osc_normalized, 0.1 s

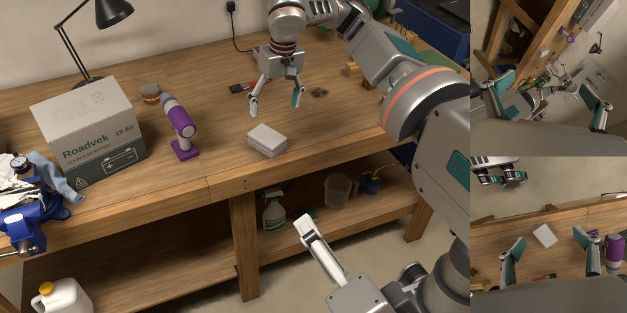R 334 -496 227, 9 -4 -100, 100 4 9, 112. L 463 18 351, -14 -89 -42, 43 -44 79, 144. Camera 667 284 886, -18 -69 -70, -94 32 -7

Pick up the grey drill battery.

[-0.016, -0.074, -0.110, -0.029, 0.027, 0.105, -0.55, -0.005, -0.026, 0.014, -0.005, 0.169, 0.108, -1.00]
